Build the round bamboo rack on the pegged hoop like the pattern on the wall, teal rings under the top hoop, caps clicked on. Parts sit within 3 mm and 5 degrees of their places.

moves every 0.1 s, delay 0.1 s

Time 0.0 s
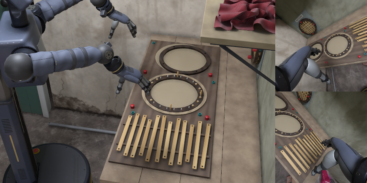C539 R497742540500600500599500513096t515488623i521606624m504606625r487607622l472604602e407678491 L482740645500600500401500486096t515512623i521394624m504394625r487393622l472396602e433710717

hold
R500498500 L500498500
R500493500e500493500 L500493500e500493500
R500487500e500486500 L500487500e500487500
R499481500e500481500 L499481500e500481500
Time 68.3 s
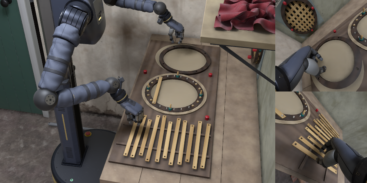C539 R497808557497599486598500480011t515528625i515566625m507543574r491540566l478539560e411735521 L556792714500600500402500520012t515472624i515434626m506456574r490460566l479461560e461742756

R496506490
R498504496
hold
R500501500
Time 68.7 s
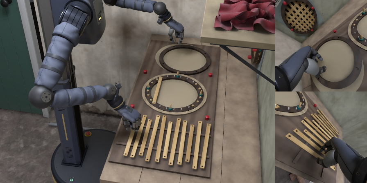C539 R495810553497599486598500480011t515528625i515566625m507543574r491540566l478539560e410734520 L556792715500600500402500520012t515472624i515434626m506456574r490460566l479461560e461742756

hold
hold
hold
R500503500
R499506500
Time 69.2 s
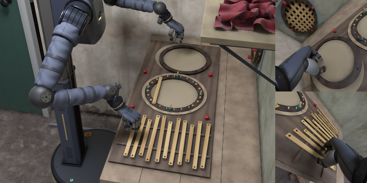C539 R495810553497599486598500480011t515528625i515566625m507543574r491540566l478539560e410734520 L556792715500600500402500520012t515472624i515434626m506456574r490460566l479461560e461742756

R499509500
R499511501
R500510500
R500507499
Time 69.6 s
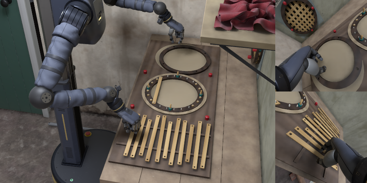C539 R495814553497599486598500480011t515528625i515566625m507543574r491540566l478539560e409736522 L556792715500600500402500520012t515472624i515434626m506456574r490460566l479461560e461742756

R500503500
hold
hold
R500500500t500506500i500495500
hold
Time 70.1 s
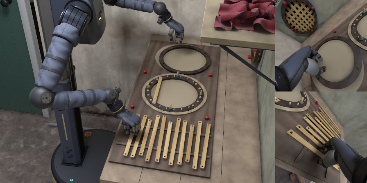C539 R495816553497599486598500480011t515528625i515566625m507543574r491540566l478539560e409737523 L556792715500600500402500520012t515472624i515434626m506456574r490460566l479461560e461742756

R500501500t500506500i500495500
Rt500501500i500498500
R500500500t501505498i501494498l501500499
Rt501510497i502490497m500500497r499500497l501500497
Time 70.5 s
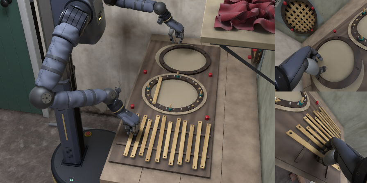C539 R495816553497599486598500480006t515532625i515562626m507543574r491540566l479539560e409737523 L556792715500600500402500520012t515472624i515434626m506456574r490460566l479461560e461742756

Rt501512496i502488496
Rm500500497r500500497
Rt501512496m500500497r500500497l501500497
Rm500500497
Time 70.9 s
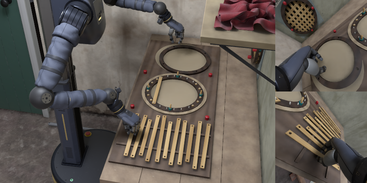C539 R495816553497599486598500480004t515533624i516561625m507544571r490540563l479539557e409737523 L556792715500600500402500520012t515472624i515434626m506456574r490460566l479461560e461742756

R500498500m500500497r500500497
R500494500t501511497m500500497r500500497l500500498
R500488500
R500481500m500500497r500501497l500501498
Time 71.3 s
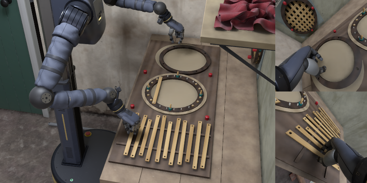C539 R495813553498599486598500480004t515533624i516561625m507544566r490540559l479539553e409736522 L556792715500600500402500520012t515472624i515434626m506456574r490460566l479461560e461742756

R502477503
R505476510e507498495
R511480520m500501498r499501499l500501499e511512504
R516487531e515528517
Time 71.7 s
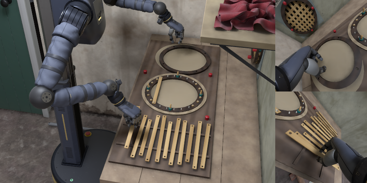C539 R497803557498599486598500480004t515533624i516561625m507544564r490541557l479540552e412736521 L556792714500600500402500520012t515472624i515434626m506456574r490460566l479461560e461743756

R521494540
R525498546r500502499l500501499
R526499549
R526499549
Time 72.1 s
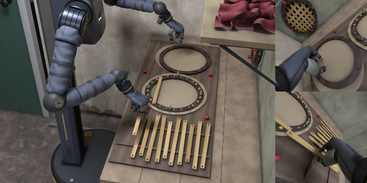C539 R506802574497599486598500480005t515533624i516561625m507545563r490542556l478541551e418749531 L556792715500600500402500520012t515472624i515434626m506456574r490460566l479461560e461743756

R526500549e534531543
R526500549e535525543
R526500549e534520544
R526500549e533515544
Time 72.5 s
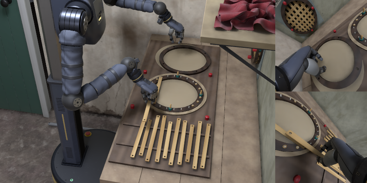C539 R518802598497599486598500480005t515533624i516561625m507545563r490543556l478542551e436766556 L556792715500600500402500520012t515472624i515434626m506456574r490460566l479461560e461743756

R526500549e533511544
R526500549e532507544
R525501547e530503541
R523502544
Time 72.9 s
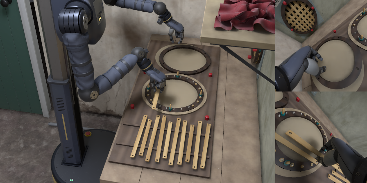C539 R529802620497599486598500480005t515533624i516561625m507545563r490543556l478542551e450769575 L556792715500600500402500520012t515472624i515434626m506456574r490460566l479461560e461743756

R519506536
R514511525
R508515514
R503517506
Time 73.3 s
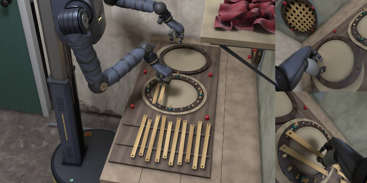C539 R536806632497599486598500480005t515533624i516561625m507545563r490543556l478542551e456768585 L556792715500600500402500520012t515472624i515434626m506456574r490460566l479461560e461743756

R500515501
R499511500
R499506499
R500502500
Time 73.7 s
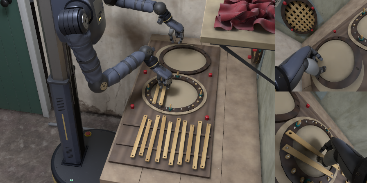C539 R536811632497599486598500480005t515533624i516561625m507545563r490543556l478542551e456768586 L556792715500600500402500520012t515472624i515434626m506456574r490460566l479461560e461743756

hold
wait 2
Rt502511497l501499501
hold
hold
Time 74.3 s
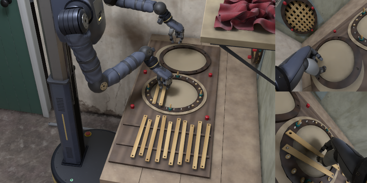C539 R536811632497599486598500480005t515533624i516561625m507545563r490543556l479541551e456768586 L556792715500600500402500520012t515472624i515434626m506456574r490460566l479461560e461743756

Rl501499501
hold
Rl501499501
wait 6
R499501499
R499502499
R499504499500499500500
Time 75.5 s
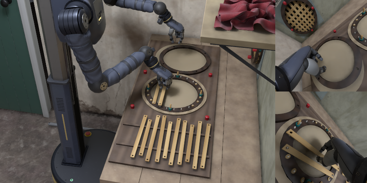C539 R536812632497599486598500480005t516533624i516561625m507545563r490543556l479540552e455768586 L556792715500600500402500520012t515472624i515434626m506456574r490460566l479461560e461743756

R500506500
R500506500
R500505500
R500504500
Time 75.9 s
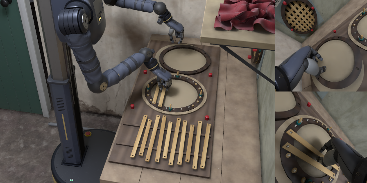C539 R536814632497599486598500481005t516533624i516561625m507545563r490543556l479540552e455768585 L556792715500600500402500520012t515472624i515434626m506456574r490460566l479461560e461743756

R500503500
hold
hold
hold
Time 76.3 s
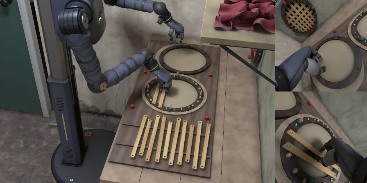C539 R536815632497599486598500481005t516533624i516561625m507545563r490543556l479540552e455768586 L556792715500600500402500520012t515472624i515434626m506456574r490460566l479461560e461743756

Rt501506499i501494499l500500501
Rt501500500i500499500l500500501
Rt500499500i500501500l501500500
Rt500497500i500503500l501500500
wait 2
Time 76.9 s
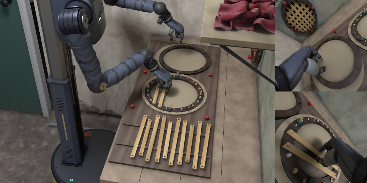C539 R536815632497599486598500481010t516530625i516564626m507545563r490543556l479540552e455768586 L556792715500600500402500520012t515472624i515434626m506456574r490460566l479461560e461743756

hold
Rt500499500m500500501r500499501l500500501
hold
Rm500499503r500499502l500500502
R500498500m500500502
R500495500m500500502
R501490497m500500502r500500502l500500502
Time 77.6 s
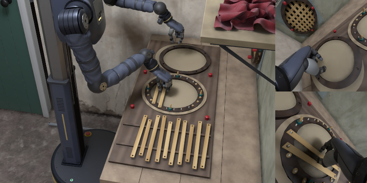C539 R536815632497599486598500481010t516529625i516565626m507544565r490542558l478540554e455768586 L556792715500600500402500520012t515472624i515434626m506456574r490460566l479461560e461743756

R503484491m500498504r500500503l501499502
R507481482t499499500m499499504r500501504l501499503e506498487
R512481472m499499504e508497481
R516483464500501500500r500500502l500500502e508497478
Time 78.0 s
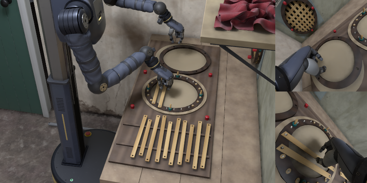C539 R538808627498599486598500481010t515529625i516565626m506543569r490542562l479539557e457768580 L556792715500600500402500520012t515472624i515434626m506456574r490460566l479461560e461742756

R519485458m500500502r500500502l500500502e508496476
R520488455m500500502r500499501e509494472
R520491454500501500500m500500502r500499501e511492468
R520495454r500499501e510491469
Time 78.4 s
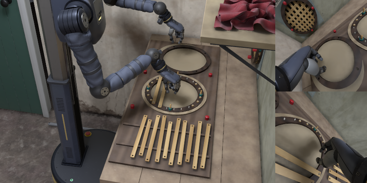C539 R547802608497599486598500480010t515528625i516565626m506542572r490542564l479539559e461765568 L556792715500600500402500520012t515472624i515434626m506456574r490460566l479461560e461742756

R520498453m500501502
R520500453500501500500r500499501
R520502453
R520504453r500499501
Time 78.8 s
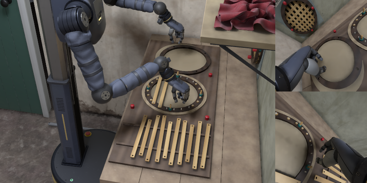C539 R556801588497599486598500479011t515528625i516565626m506543574r490541565l479539559e464761557 L556792715500600500402500520012t515472624i515434626m506456574r490460566l479461560e461742756

R520504453500501500500
R520505453
R521505453
R520506453
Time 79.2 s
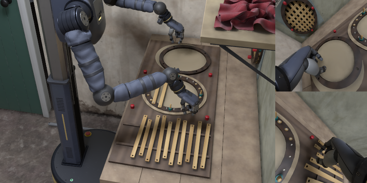C539 R565803567496599487598501478011t515528625i516565626m506543574r490540566l479539559e468757550 L556792715500600500402500520012t515472624i515434626m506456574r490460566l479461560e461742756

R520505454500501499500
R520505454e514486487
R519506456e516485489
R516507461500501500500e515487493
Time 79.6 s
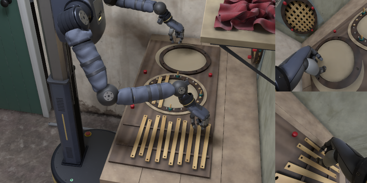C539 R574806547497599487597500477011t515528625i516565626m506543574r490540566l479539559e474751545 L556792715500600500402500520012t515472624i515434626m506456574r490460566l479461560e461742756

R513508471
R508508481
R504507491
R501504497
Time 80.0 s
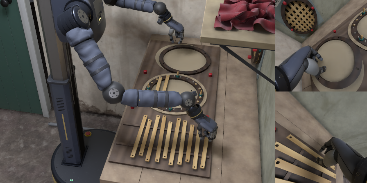C539 R579809536496599487597501476011t515528625i516565626m506543574r490540566l479539559e478748544 L556792715500600500402500520012t515472624i515434626m506456574r490460566l479461560e461742756

R500502500
hold
hold
hold
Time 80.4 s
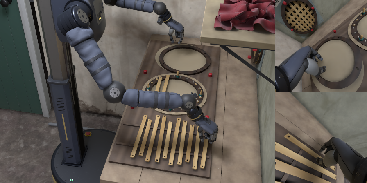C539 R579810536497599487597500476011t515528625i516565626m506543574r490540566l479539559e478748544 L556792715500600500402500520012t515472624i515434626m506456574r490460566l479461560e461742756

hold
R499502500
R498506501
R498510501
R499511500
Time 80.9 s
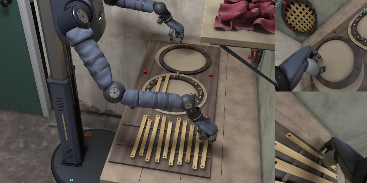C539 R579813536496599487597500476011t515528625i516565626m506543574r490540566l479539559e478748545 L556792715500600500402500520012t515472624i515434626m506456574r490460566l479461560e461742756

R500509500
R500507500499500500500
hold
R500501500
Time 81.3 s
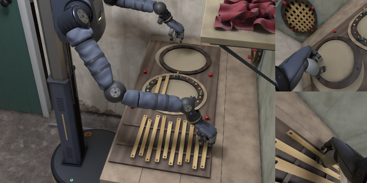C539 R579816536496599486597500476011t515528625i516565626m506543574r490540566l479539559e479749546 L556792715500600500402500520012t515472624i515434626m506456574r490460566l479461560e461742756

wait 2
Rt500505500i500494500
Rt500506500
Ri500493500
Rt500502499i500496499
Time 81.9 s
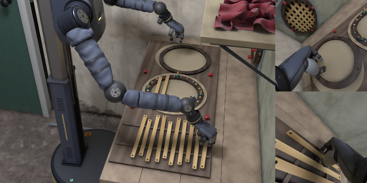C539 R579816536497599486597500476006t515531625i515562626m506543574r490540566l479539559e479749546 L556792715500600500402500520012t515472624i515434626m506456574r490460566l479461560e461742756

Rt501506498i501492497m500500499r500500499
Rt501511497i502488496m500500497r500500497l501501498
Rt501513496i502488496
Rt501514496m500500497r500500497l501500497
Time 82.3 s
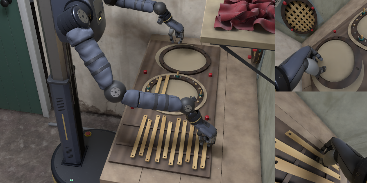C539 R579816536497599486597500476006t515531625i516559626m506544573r490540565l479539559e479749546 L556792715500600500402500520012t515472624i515434626m506456574r490460566l479461560e461742756

Rm500500497r500500497l500500498
R500496500t502512496m500500497l500500498
R500492500m500500497r500500497l500500498
R500485500
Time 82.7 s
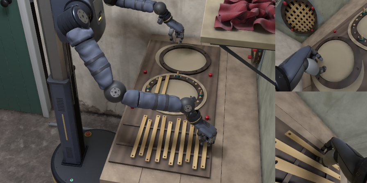C539 R579815536497599486597500476005t515532624i516560626m506544569r490540561l479539555e478749546 L556792715500600500402500520012t515472624i515434626m506456574r490460566l479461560e461742756

R499479501t501512497m500500497r500501497l500501498
R499476505
R498477512
R496482523t501513496m500500497r499501498l500501498
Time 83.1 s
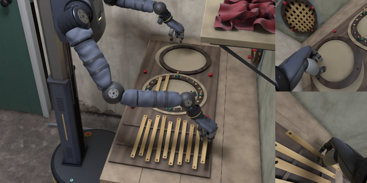C539 R578806538497599486597500476005t515532624i516559626m506544566r490541558l479540553e476748543 L556792714500600500402500520012t515472624i515434626m506456574r490460566l479461560e461742756

R494489534
R493496544500499500500
R492499550t501512497m500501499r500501499l500501499
R491500551
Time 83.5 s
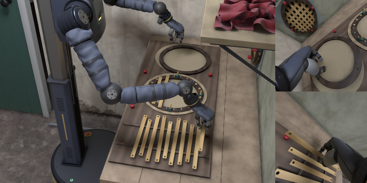C539 R576802553497599486597500477005t515532624i516560626m507544564r490542556l478541551e474753549 L556792715500600500402500520012t515472624i515434626m506456574r490460566l479461560e461742756

R492499551e501509519
R492500552500499501500
R492500552
R491500551
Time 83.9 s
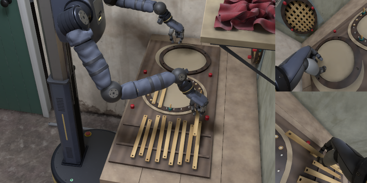C539 R572802576497599486598500478005t515532625i516560626m507545563r490542556l478542551e475757558 L556792715500600500402500520012t515472624i515434626m506456574r490460566l479461560e461742756

R491500552500499500500
R491500552
R492500551
R492500551e505502528
